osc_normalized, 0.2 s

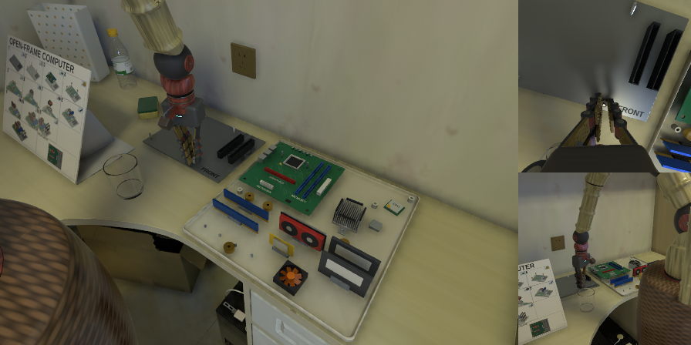R 595 -37 814, 3 0 -100, -1 -100 0, 10. Base. Camera -2 -407 1379, 70 21 -68, 29 -96 0

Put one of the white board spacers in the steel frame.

[0.008, -0.004, -0.002, 0.000, 0.000, 0.000, 0.91, 0.000, 0.000, 0.000]
